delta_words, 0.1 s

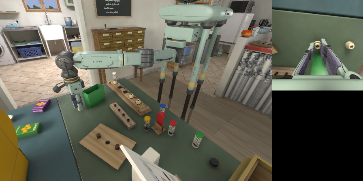R -298 430 533, 0 100 0, -64 0 77, 18. Camera 472, 1 53 85, 100 -1 0

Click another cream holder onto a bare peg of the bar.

R right 1 up 40 away 1 tipaway 0 close 8
